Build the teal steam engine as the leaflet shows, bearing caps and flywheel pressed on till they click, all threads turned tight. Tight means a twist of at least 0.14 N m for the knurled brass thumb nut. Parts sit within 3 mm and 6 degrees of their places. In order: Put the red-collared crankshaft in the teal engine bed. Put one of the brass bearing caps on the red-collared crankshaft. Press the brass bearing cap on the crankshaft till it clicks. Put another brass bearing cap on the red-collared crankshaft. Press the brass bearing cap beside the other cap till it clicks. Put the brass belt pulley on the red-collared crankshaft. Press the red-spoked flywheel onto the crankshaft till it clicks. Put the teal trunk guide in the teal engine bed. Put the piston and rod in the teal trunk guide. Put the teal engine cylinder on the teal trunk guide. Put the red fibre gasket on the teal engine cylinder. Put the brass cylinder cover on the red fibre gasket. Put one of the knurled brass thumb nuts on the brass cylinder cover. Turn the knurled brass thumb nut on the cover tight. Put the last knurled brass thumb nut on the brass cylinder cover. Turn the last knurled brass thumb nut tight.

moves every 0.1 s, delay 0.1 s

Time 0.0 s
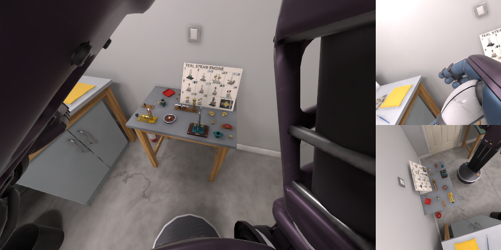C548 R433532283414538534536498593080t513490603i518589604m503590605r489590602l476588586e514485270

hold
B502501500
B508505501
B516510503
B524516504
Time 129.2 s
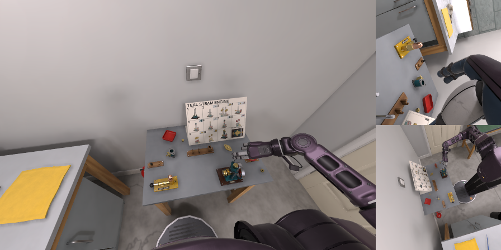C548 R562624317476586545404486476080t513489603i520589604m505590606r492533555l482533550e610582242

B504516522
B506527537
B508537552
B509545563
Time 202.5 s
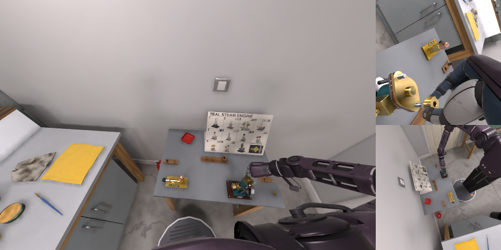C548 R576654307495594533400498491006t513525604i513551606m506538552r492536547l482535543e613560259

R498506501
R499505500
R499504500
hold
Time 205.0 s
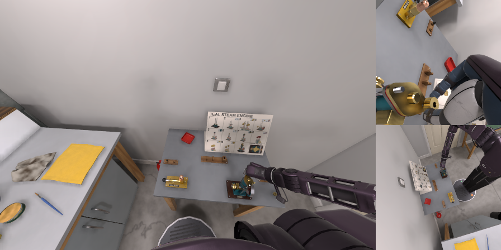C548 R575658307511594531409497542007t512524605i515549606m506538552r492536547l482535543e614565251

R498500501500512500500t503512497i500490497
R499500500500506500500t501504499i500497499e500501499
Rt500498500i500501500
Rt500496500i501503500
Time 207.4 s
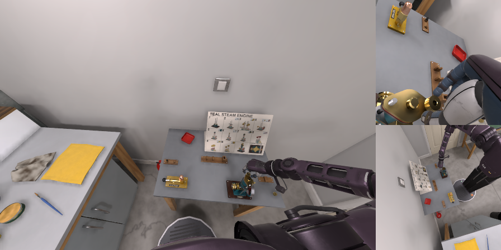C548 R576658307500600500418500557013t513521605i513557606m506537562r492534555l482533550e613562258

hold
hold
R498500500500499499500
R498500500500496499500
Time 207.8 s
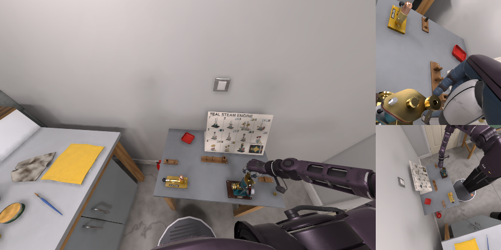C548 R576658307500600500418500557012t512522605i513557606m506537562r492534555l482533550e613562258

R498500501500478500500
R499499501500458500500
R499499501500447500500e491529512
R499500500500445499500
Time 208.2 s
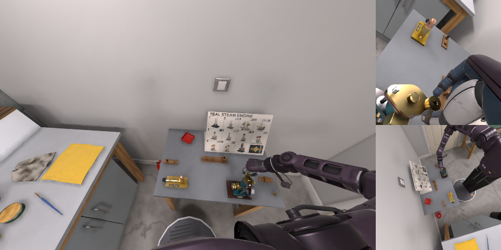C548 R576658307500600501402500522012t512522605i513557606m506537562r492534555l482533550e612567259

R499500500500444499500
R499500499499445499500t500505500i500495500
R499499500499451499500t500505499i500495499e484518526
R498499500499458499500t500504500i500496500e487505527
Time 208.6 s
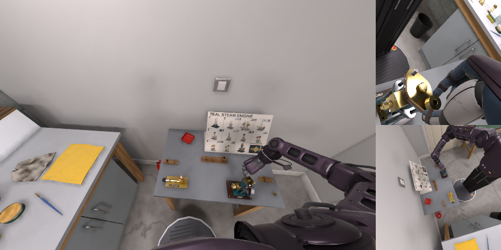C548 R576658307500600501414500448009t512524605i513555606m506537562r492534555l482533550e607578266

R498499501500464499500t501505499i501496499e490494527
R499499500500478500500t501510497i502490497m500500498r500500498l500501498e494492519
R499499500500495500500t500515495i502486495m500500497l501500498
R499500499500522500500r500500497l501500498e506490495
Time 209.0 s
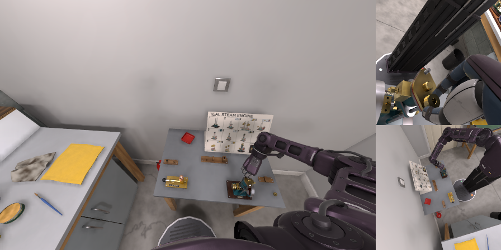C548 R576658307500600501442500419006t514526604i513553605m506537561r492534554l482533549e603578275

R499500499500544500500i502485495m500500497l501500498
R499499499500556500500t500514495r500500498l500500498
R499499499500560500500t502514495m500500497r500500498l500500498
R499499500500560501500t503515495i502487495r500500498l500500498
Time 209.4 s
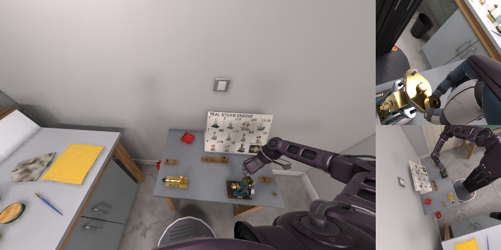C548 R575658307501600500406501466005t511526604i513551605m506537558r492534552l483533546e607573271

R499499500501560501500
R499499500501559500500m500500498r499500498l500500498
R499499499500559500500
R498499500501556501500
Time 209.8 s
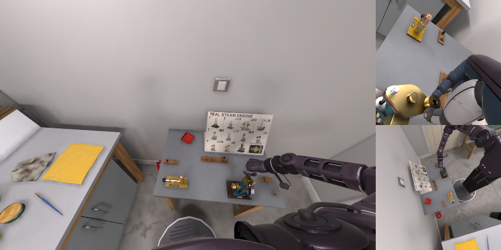C548 R576658308501600500411500546005t512526604i513551605m506537555r492534549l482533544e612564261

R498499500501552501500i502488496m500500498r500501499l500501499
R498499500500538500500t502507498i501494498m500500499
Rt500499500i500499500m500500501r500500501l500500501
R497499500500490500500t500497500i500502500r500499501l500499501
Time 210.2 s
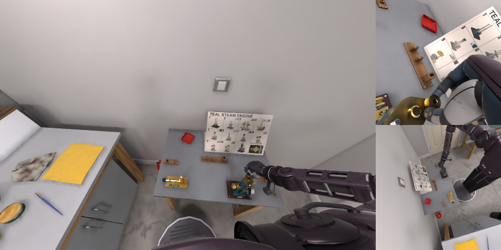C548 R576658307500600500456500590006t512526604i513553605m506537554r492534548l482534543e613560259

R497499501500464500500t500497500i500502500m500500501
R498500500500447499500
R499500500500441499500
R499500500499440499500
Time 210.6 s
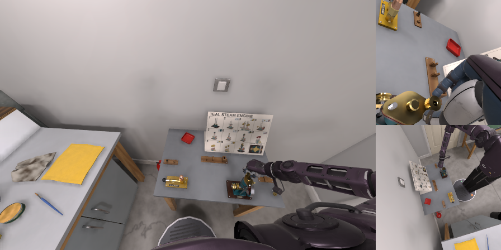C548 R575658308500600501417500556010t511523604i513555605m506537555r492533549l482533544e613561260

R499499500499441500500m500500502r500500501l501500501
R499499500500441499500t501499500i500501500m500499503r500500502l501500503e488524522
R499500500500439500500t501500500i500499500m499500505r500500505
R499500501499440499500t501502500i500498500m499500506r500501505l500500504e482520530
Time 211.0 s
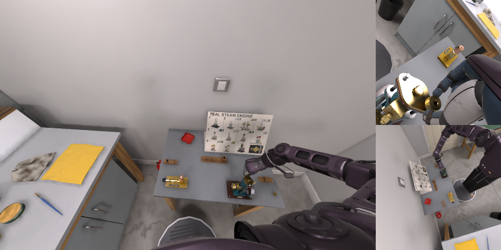C548 R576658307500600501403500477010t512523604i513555605m506536557r492533551l482533546e609569266

R498500500499441499500t501507499i501493499m500500503r500501503l500500502
R498499501500454499500t501501500i500499500m500500502r500501502l500500502
Rt501506499i501494498r500500499
R499499500500508499500t500511497i501489496m500500497r500500498l500501498e501497501
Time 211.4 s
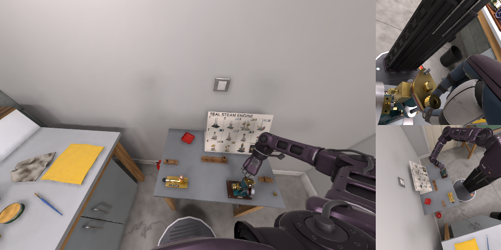C548 R576658307500600501441501419007t513525604i513554605m505536562r492534555l482533549e603576276

R500499499500536500500t500513496i502486495m500500497l501500498
R499499499500553500500t500513496r500500498l501500498
R499499499500559501500m500500497r500500498l500500498
R499499499500560501500t503512496r500500498l500500498
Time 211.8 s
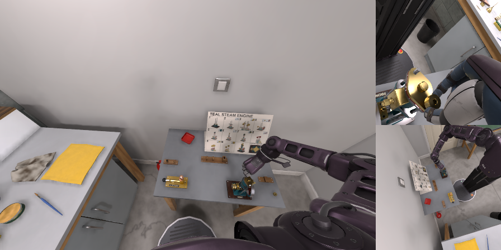C548 R576658307501600500410501457005t511526604i513552605m505536559r492534552l483533547e606573272

R499499500501561501500m500500497r500500498
R498499500501560500500t504513496m500500497r500500498l500501498
R498499500500560500500
R498499500500560501500m500500498r500500498l500501498
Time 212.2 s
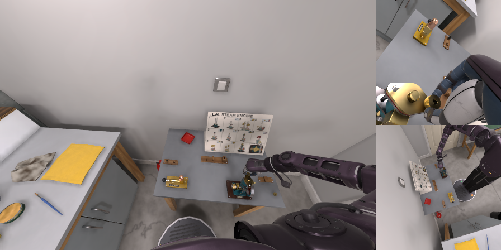C548 R576658308501600500408501538005t512526604i513552605m506537555r492534550l482534545e612565262

R498499500501561501500
R498499499500546500500
R498499499500523499500m500501499r500501499l500501499
R498499499500507500500
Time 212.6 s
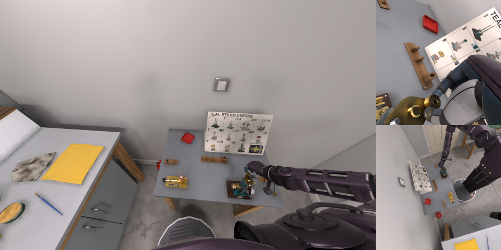C548 R576658308500600500455500589005t512526604i513552605m506537554r492534548l482534543e613560259

hold
hold
R498499500t502509497i501491497r500501500
R498499500500496500500t500503499i500497499r500501500
R497499501500476500500t500499500i500501500r500499500
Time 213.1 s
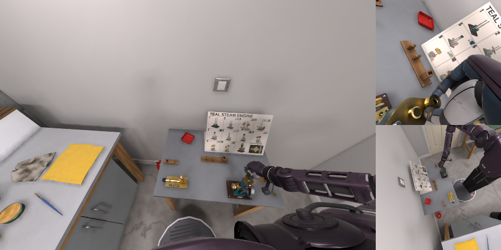C548 R576658307500600500457500590006t512526604i513552605m506538553r492535548l482535543e613560258

R497499501500455500500t500498500i500502500r500499500
R498499500500444499500
R500500500500441499500
R500500501500440499500t500501500
